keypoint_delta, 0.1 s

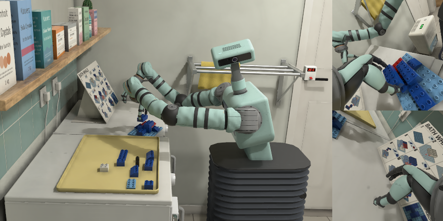R -183 601 2106, 1 100 0, -85 1 -53, 64, tips 13 1 104, 18 78 105, 3 78 105. L -97 597 1807, 0 100 0, -34 0 -94, 39, tips 13 -5 104, 13 -75 106, 6 -37 53. Base. Camera 1527, 1 30 95, 100 -4 0

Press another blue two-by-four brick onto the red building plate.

R500500501504501501496501497t499500500i500500500m500500500 L499501500506499514495499485t501480499i501521499m500500500 B500500500
